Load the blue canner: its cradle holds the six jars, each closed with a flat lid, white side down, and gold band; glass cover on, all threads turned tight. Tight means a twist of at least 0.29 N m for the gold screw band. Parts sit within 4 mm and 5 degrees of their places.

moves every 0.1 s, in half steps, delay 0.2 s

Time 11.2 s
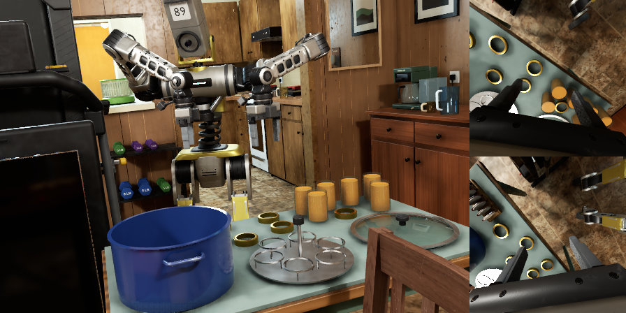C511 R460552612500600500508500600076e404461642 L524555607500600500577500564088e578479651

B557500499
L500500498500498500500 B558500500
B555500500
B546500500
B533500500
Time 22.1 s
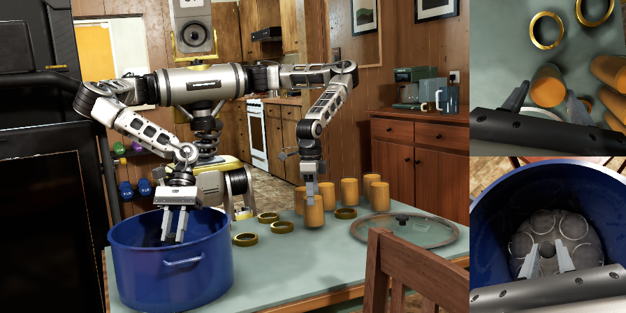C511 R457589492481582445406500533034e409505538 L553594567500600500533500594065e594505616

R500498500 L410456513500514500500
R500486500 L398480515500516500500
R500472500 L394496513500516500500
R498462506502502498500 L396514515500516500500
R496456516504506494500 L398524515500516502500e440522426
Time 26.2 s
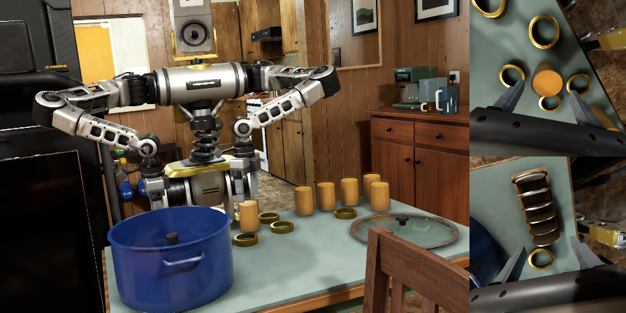C511 R437595558498600509469491595078e373508554 L505590574500600501546499589080e571508587

L532482493500396498500e527498525
L534486493500392498500e527502527
L534492495500392500500e525508529
L534498493500392500500e525506529
L532504493500392500500
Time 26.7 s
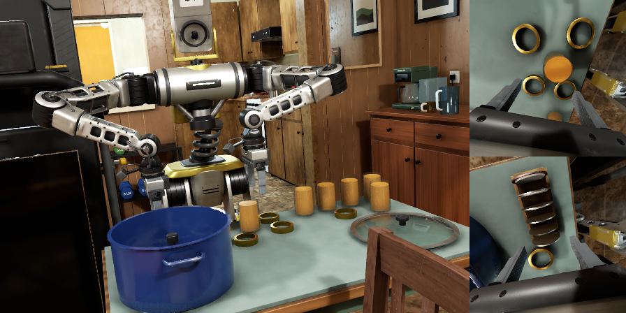C511 R437595558498600509469491595078e373509554 L513584572500600501463499593091e578508593

L532508493500390500500
L534514493500390498500
L534520493500392498500
L530536495500398500500e509522520
L528552495500408500500
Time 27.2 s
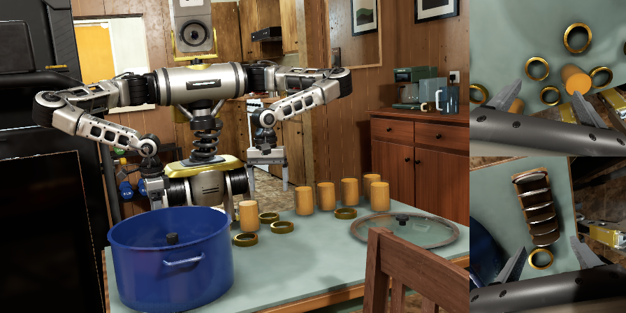C511 R437595558498600509469491595078e373508554 L522585570500600501402499519091e584511601

L522570497500430500500
L514578496500452500500
L506566498498476500500
L502544500498492498500
L500522500
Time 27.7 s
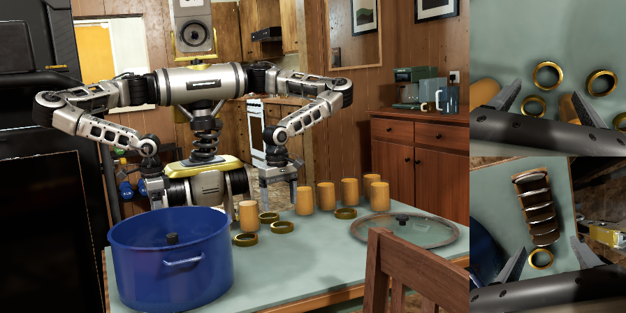C511 R437595558498600509469491595078e373508554 L529600569499600501414500448091e586520606

L500508500500500500500
hold
hold
R500516500
R500532500
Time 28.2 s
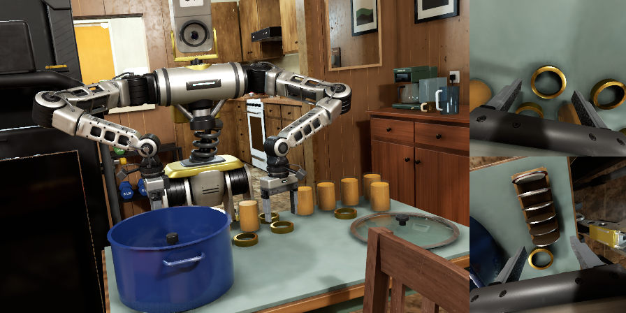C511 R437595558498600509469491595078e373508554 L529607569500600500416500445091e584523606

R498550500
R498558498
R498550500
R500532500500500498500
R500516500
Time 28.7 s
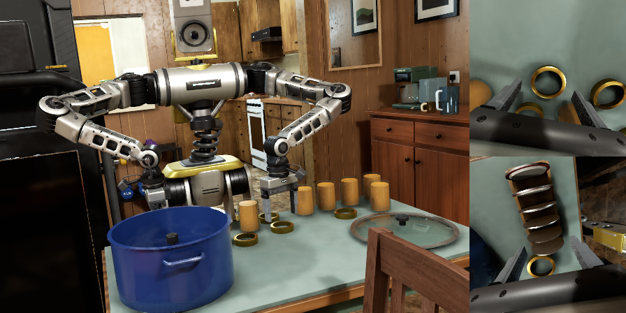C511 R436604558498600509469491595078e376513552 L529606569500600500416500445091e584523606

R500504500500500500482
hold
hold
R500500500
hold
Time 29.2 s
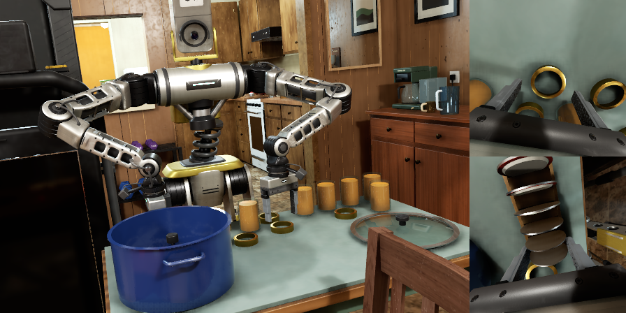C511 R436609558498600509469491595063e377515552 L529606569500600500416500445091e584523606

R500498500
R500492500
R502480500
R502470500e492480500
R504464500498498498500e494480502
R508462498494494498500e492480502
R516468488484480494500
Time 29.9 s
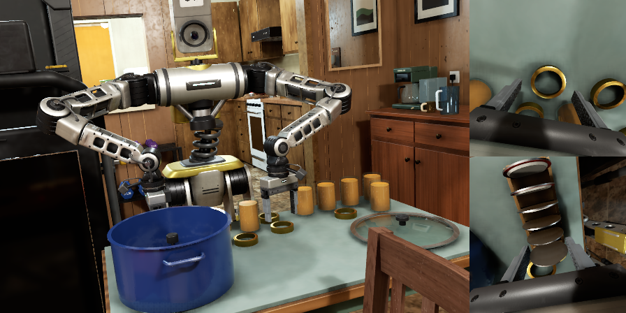C511 R437604558498600509469491595063e376513552 L529607569500600500416500445091e585523606

R529476479474462489500
R545480471460444485500
R565476468451430479500
R583472474445422474500
R597468483441418474500
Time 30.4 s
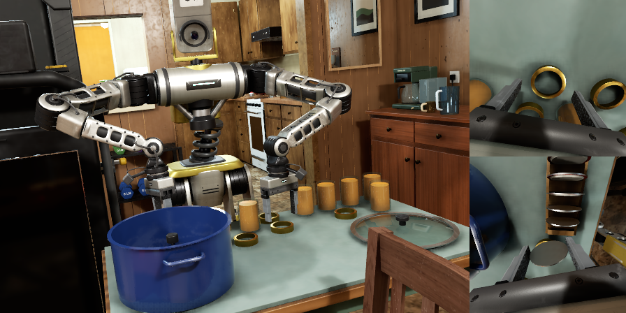C511 R445597553509599486440517579063e375510552 L529606569500600500416500445091e584523606

R610464495437418474500e535522481
R616462505435420474500
R615462519433420474500e532544491
R613464531431424474500e528560501
R607468541427428474500e534560501
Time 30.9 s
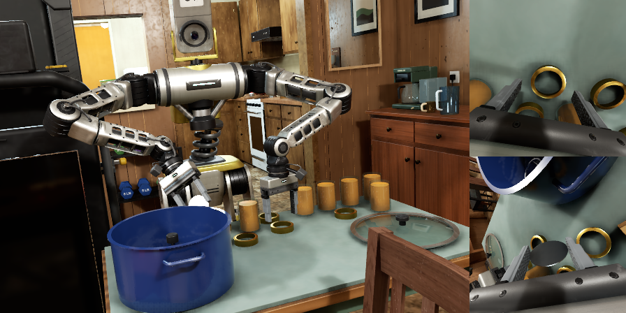C511 R472588551552574458418557498063e383515548 L529606569500600500416500445091e584523606

R599474549423432474500
R586486555419436476500e534564511
R574498558417442477500e538562513
R556508556425452480500e532556517
R541514549436462484500e526546517
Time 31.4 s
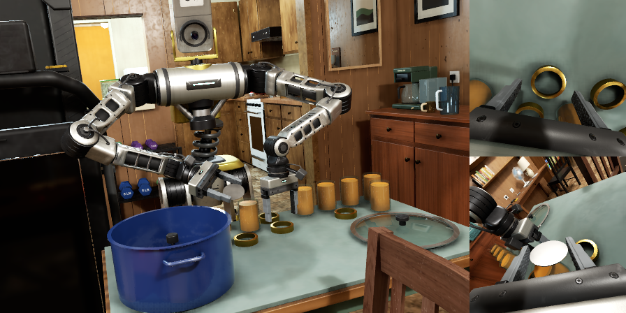C511 R498581564590530467457539419063e392531549 L529607569500600500416500445091e584523606

R525516535454474491500e520532511
R513512520472486495500
R506506508486494498500
R502502502
hold
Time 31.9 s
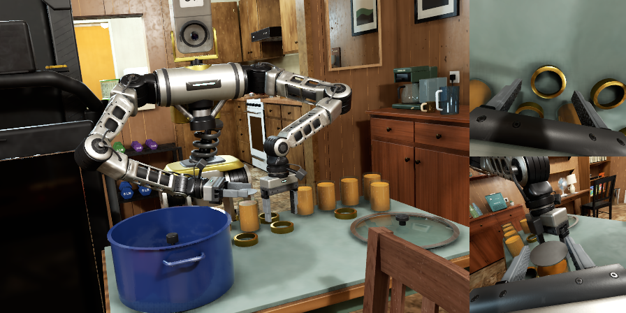C511 R506584573598509483483501401063e399541552 L529606569500600500416500445091e585524606

hold
R500506500
R500514500500500498500
R498522500
R498524502500498498500
R500518500
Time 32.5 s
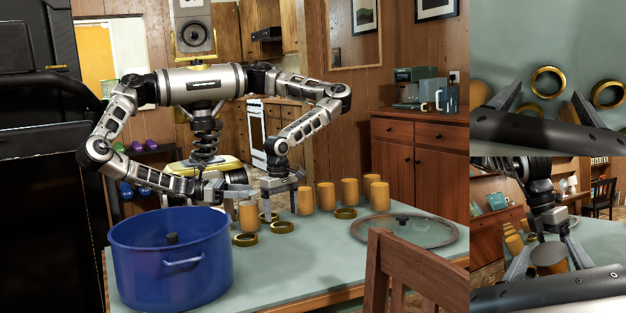C511 R506586573598508483483500401063e400542552 L529606569500600500416500445091e585523606

R500512498500500498500
R500506500 L500510500
R500502500500500500510 L500520498
R500500500500500500504 L500532498
R500500500500500500504 L500538500e490512494
